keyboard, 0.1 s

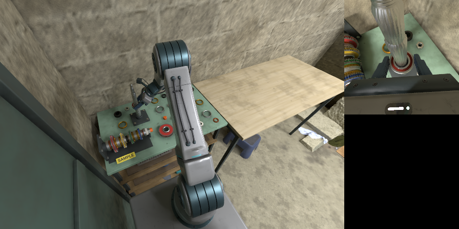R -216 615 621, -71 70 -3, -3 0 100, 57. Camera 747, 0 75 66, 100 0 0

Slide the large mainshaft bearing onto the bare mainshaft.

> f15 x10
